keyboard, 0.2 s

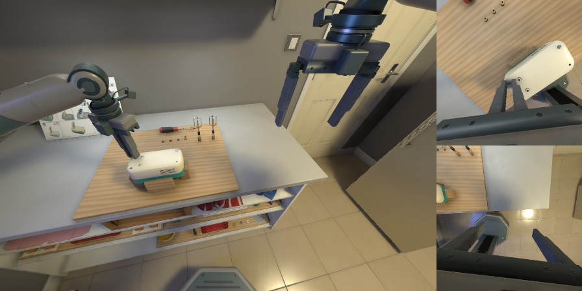R 225 208 314, 0 100 0, 100 0 0, 128. L -312 390 366, 0 100 0, 95 0 -32, 15. Base. Camera 1402, 0 69 73, 100 0 0

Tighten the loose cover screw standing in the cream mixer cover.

L> q24
